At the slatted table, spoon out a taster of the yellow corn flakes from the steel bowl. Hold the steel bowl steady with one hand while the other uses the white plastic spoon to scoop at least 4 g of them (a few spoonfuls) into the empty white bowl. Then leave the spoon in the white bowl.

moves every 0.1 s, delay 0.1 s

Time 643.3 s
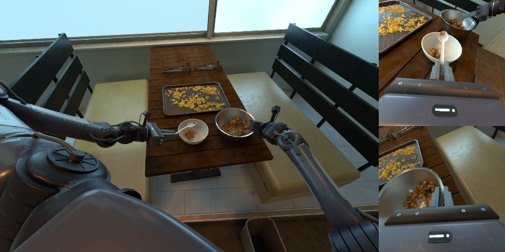C547 R583643391502558581598513488009e584591258 L486640369578550537552479417009e397545311

L514496484459475490500
L514494488460474490500
L514494491463473490500
L514493495469475490500
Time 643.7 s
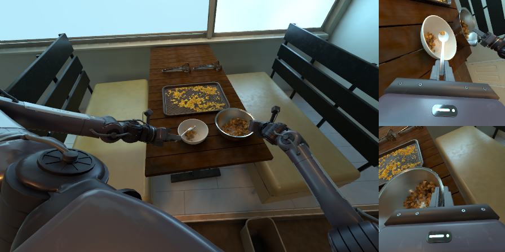C547 R583643391502558581598514488009e583591258 L492639363573560531568434469009e396544309

L513492497475479491500
L510494497480484493500
L507495498485488495500
L505496498491492497500
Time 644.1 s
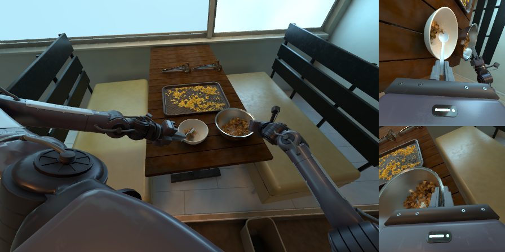C547 R583643391502558581598514488009e583591258 L497637362571563530560423521009e396545309

L503498498495495498500
L501499498497498499500
L500499498500500500500
L498498499504503502500
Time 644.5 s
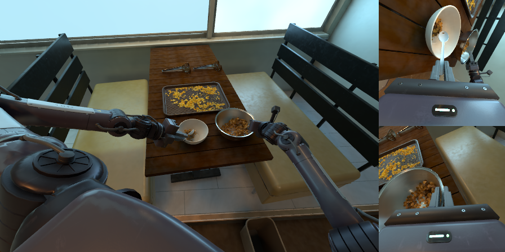C547 R583643391502558581598514488009e583591258 L498636361571564529555424534009e396546310

L496498498508507504500
L494497498515514506500
L492495499521521509500
L495488505524529514500
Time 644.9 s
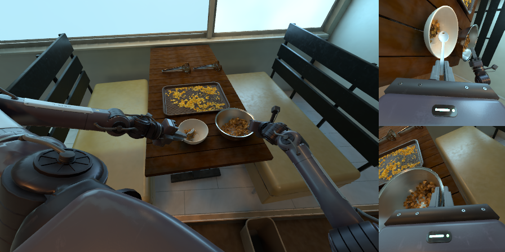C547 R583643391502558581598514488009e583591258 L497635361571564529563424516009e396545309

L501481511524536519500
L512476518522539523500
L521474524520540525500
L531477526518539524500
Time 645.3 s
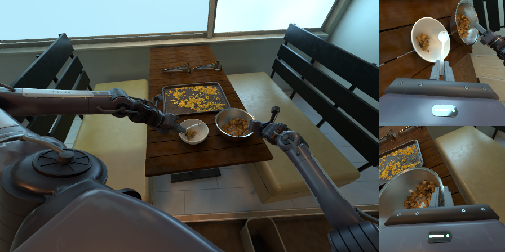C547 R583643391502558581598513488009e584591258 L498628367565574518573448455009e397546312

L539482527517537523500e560536558
L544490524516533521500
L545497521514529519500
L542509515510523518500e572499533
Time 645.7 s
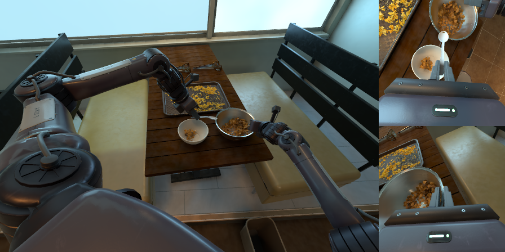C547 R582643390501559581598514488009e583591257 L513620378543590509545487412009e420559333

L538517512507517517500e571487525
L526518510501510521500e577478517
Re497497504 L514515507497504525500e588473508
L510511505496501523500e584476499
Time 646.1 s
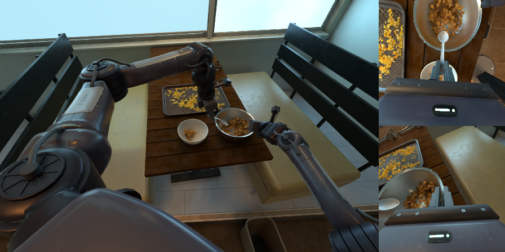C547 R582643390502558581598514488009e583591257 L528627385518598506520503402009e451555345

L509510503497500517500e574486489
L509510502499500512500e562494486
L508509502500500507500e549501485
L508510502501500499500e520502494
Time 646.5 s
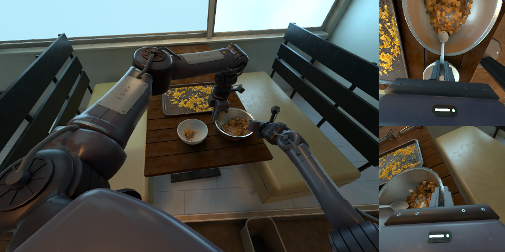C547 R582643390501559581598514488009e582591257 L532633387490600501518503402009e481548342

L508512501503500491500e490502504
Re495498504 L510511500503500488500e479504507
L512510500503500487500
L514510498503500485500
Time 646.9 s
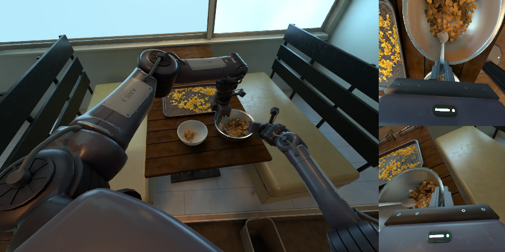C547 R582644390502558581598513488009e582591257 L537639389499600504518504402009e480549342

L516511498503500483500
L512511498504500482500
L509508498505500481500
L507506498505500481500
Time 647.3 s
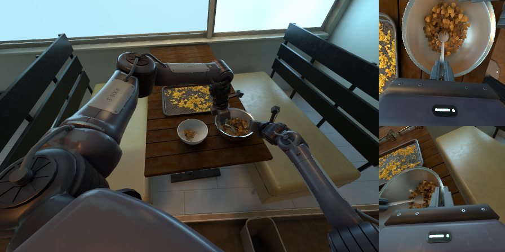C547 R582643390501559581598514488009e582591257 L543643389523597509519505402010e465552345

L505505499504500481500
L505503501504500481500
L505501503504500483500
L501493501503500487500
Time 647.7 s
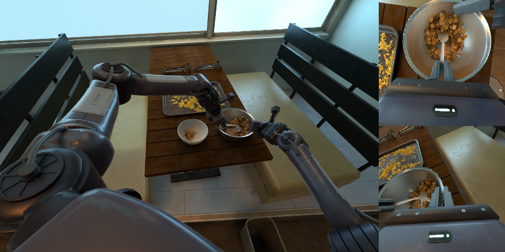C547 R582643390502558581598513488009e583591257 L546645389550585515521505402009e449559344

L497486497502500492500
L493482495502500493500
L491483495503500491500
L491489495503500486500
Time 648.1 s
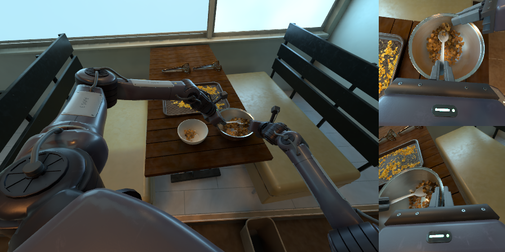C547 R582643390502558581598514488009e583591257 L545641389562576519522506403009e439560342

L492494495503500483500
L493495496504500482500
L495494496505500483500
L496496497504500487500
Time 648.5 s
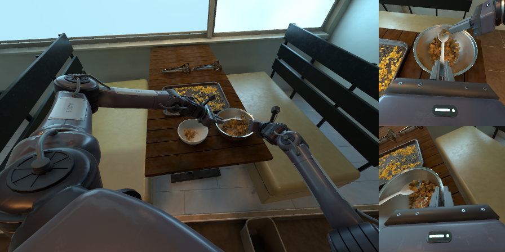C547 R582643390502558581598514488009e583591257 L542637388578558522524505403009e428563337

L497497498502500492500
L499498498501500496500
hold
hold
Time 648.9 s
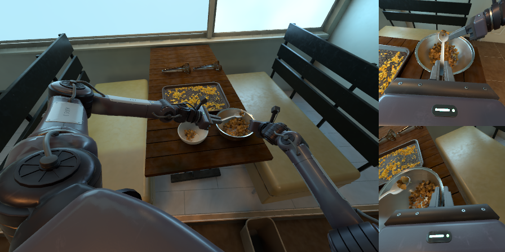C547 R582643390502558581598514488009e583591257 L540636387585546524524506403009e424565335

hold
hold
hold
L493500496
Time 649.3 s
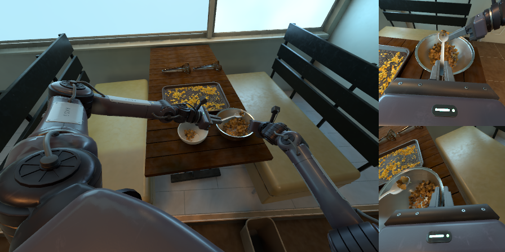C547 R582643390502558581598514488009e583591257 L540636387585546524525506403009e424565335

L483500494500499500500
L473501492500498500500
L467502490500497500500
L464502489500497499500
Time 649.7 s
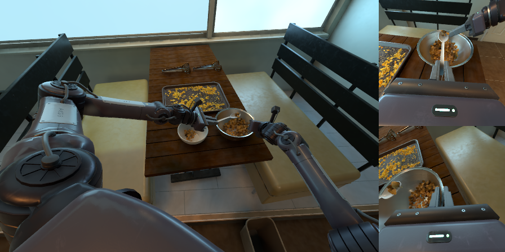C547 R582643390502558581598514488009e583591257 L533637385585546526526506404009e419563332

L463502489500497499500
L462502489500497500500
L462502489500497500500
L463502489501497500500
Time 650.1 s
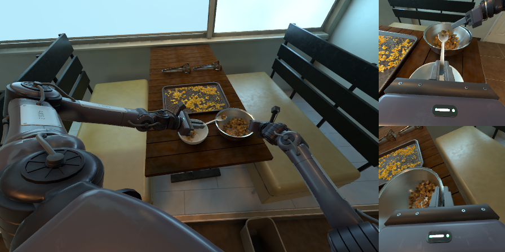C547 R583643390502558581598514488009e583591257 L517638381584546530531506405009e409559325

L463503489501497500500
L463503489500498499500
L462502489499497499500
L463502488498495499500
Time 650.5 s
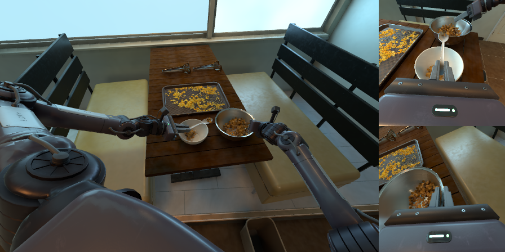C547 R583643390502558581598514488009e583591258 L500639377583545534535506407009e401554317

L466502487494494499500
L479502485485490497500
L495501484475485495500e494497491
L505500484467481494500
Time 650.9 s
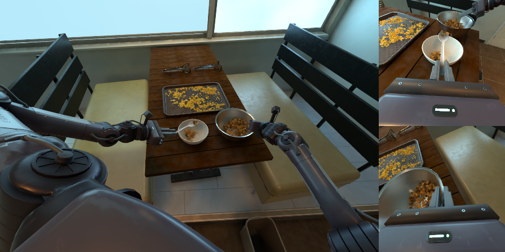C547 R583643391502558581598513488009e583591258 L486640371580547537545494411009e397548310

L510498484463479492500
L512497484462477491500
L513496486462475490500
L514494490464475490500
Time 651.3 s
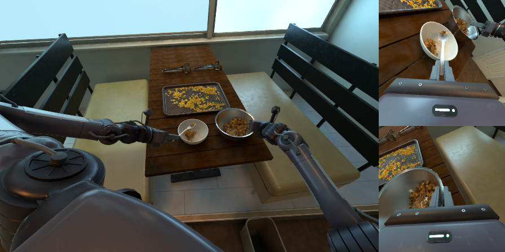C547 R583643391502558581598514488009e583591258 L489640365575558533565446446009e394547307

L514493494468476491500
L513493496473478492500
L511493497478481492500
L508494497483485494500
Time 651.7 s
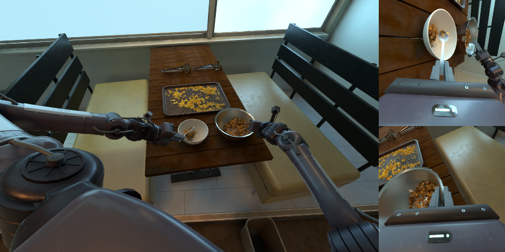C547 R583643391502558581598514488009e583591258 L495638362572563530565424504009e395547308

L506496498487490496500
L505497498491493497500
L503498498495496498500
L501498498498498499500
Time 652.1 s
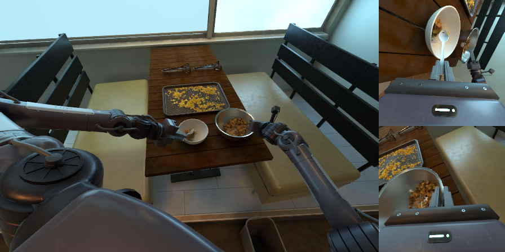C547 R583643391502558581598514488009e583591258 L498636362571564529556424531009e395548309

L500499499500500500500
L499500500502503502500
L498500500505507504500
L496500501509513507500
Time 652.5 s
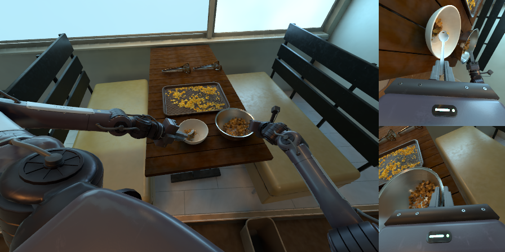C547 R583643391502558581598514488009e583591258 L498636362571565528557424532009e395548309

L494501502513519510500
L493501504517525514500
L491502505519530517500
L490502507521532518500
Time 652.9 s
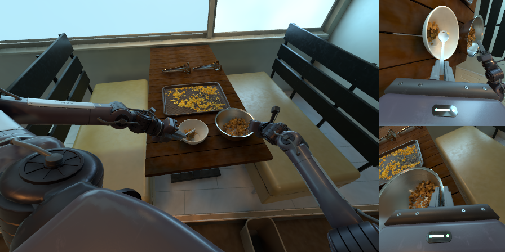C547 R583643391502558581598514488009e583591258 L496637363568570522572431499009e396548310

L492502507522533518500
L493502510521532518500
L495502512520531517500
L497502513520530517500
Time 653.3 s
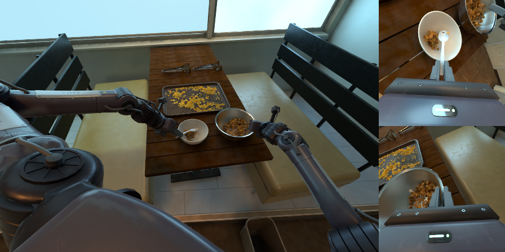C547 R583643390502558581598514488009e583591258 L492638367555582516573461443009e399550314

L498502514520529516500
L499502512516524513500
L499503508512518510500
L499507505508511506500
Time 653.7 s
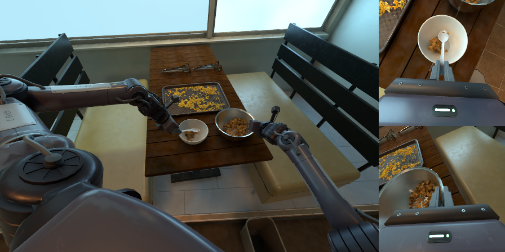C547 R582643390502559581598514488009e583591257 L491639373543588519546496411009e403553319

L499510501504505503500
L500510499
L500508499
L500504499
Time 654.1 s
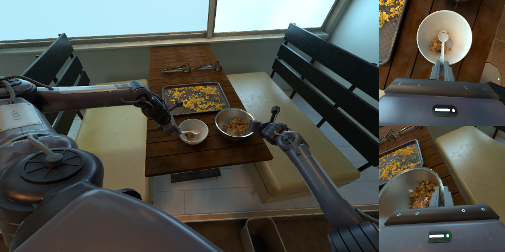C547 R582643390502558581598514488009e583591257 L491644375539590521536506407009e405554321

hold
hold
hold
hold
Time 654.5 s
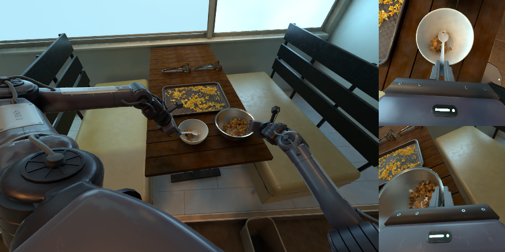C547 R582643390502558581598514488009e583591257 L490645375539589521536506407009e405555322

hold
R500500498500500499526 L500499499500500500517
hold
hold
hold
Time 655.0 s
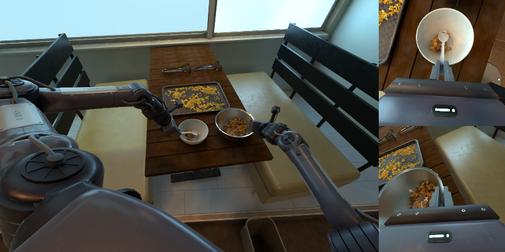C547 R583643390502558581598514488009e583591258 L490645375539590521536506407012e405555322

hold
L500499498
hold
hold
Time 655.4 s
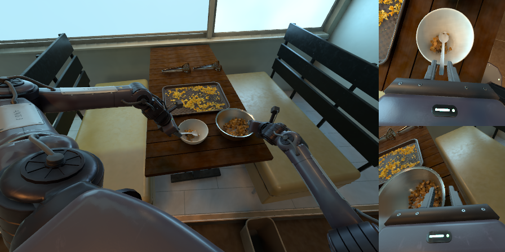C547 R582644390502559581598513488035e583591257 L490645375539590521536506407026e405555321

R500495494 L499495498
R500491487 L496488496
R500485481 L493479495
R500478478 L492472493
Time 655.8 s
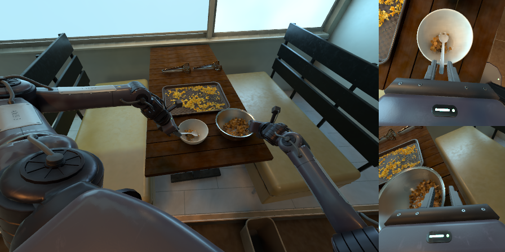C547 R582642388502559581598513488035e586593254 L490643374539590521536506407026e404554320

R499473476 L490467490
R498468476 L489463487e489493486
R497467473 L490463480e486496483
R495468467 L491467470
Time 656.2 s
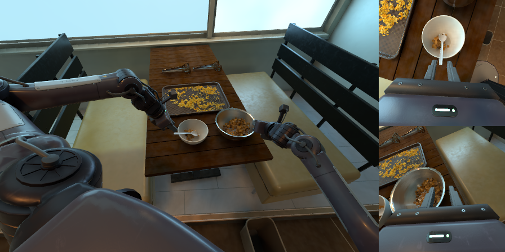C547 R582630379502558581598513488035e594595245 L485628371539589521536506407026e398549314

R494469464 L492470465
R494472463 L492473465
R495478470 L495479472
R496486481 L497487481
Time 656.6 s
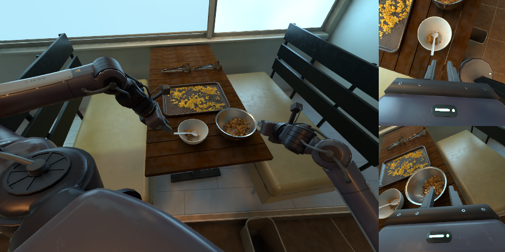C547 R579617364503558581598512488035e601597235 L481615358539589521536506407026e392547302

R498492491 L499493491
L500498497
hold
L500499498
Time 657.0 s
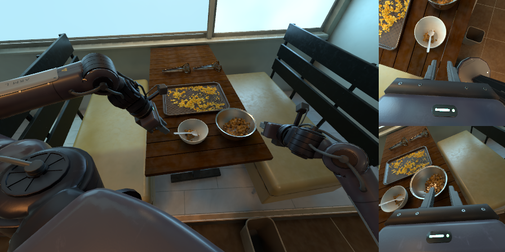C547 R578613359502558581598513488035e602597232 L480612353539589521536506407026e390546299

hold
hold
hold
R501499497 L500499498
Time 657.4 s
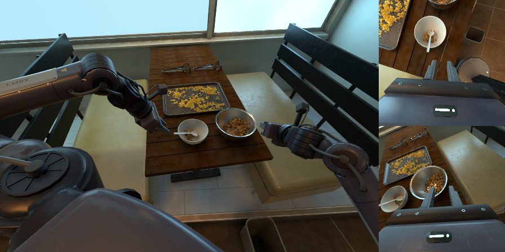C547 R578613359502558581598513488035e602597232 L480611353539590521536506407026e390546299

hold
R500499497
hold
hold
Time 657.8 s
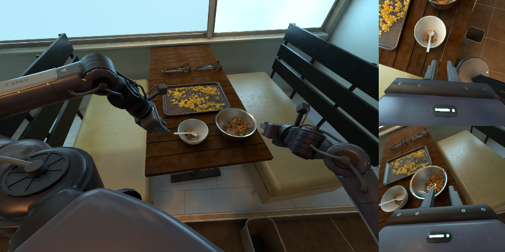C547 R578613358502559581598513488035e602597232 L480611353539590521536506407026e390546298

hold
hold
hold
hold
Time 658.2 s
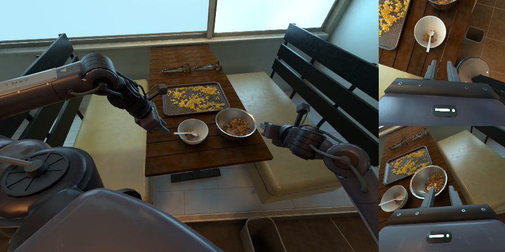C547 R578613358502559581598513488035e602597232 L480611353539590521536506407026e390546299

hold
hold
hold
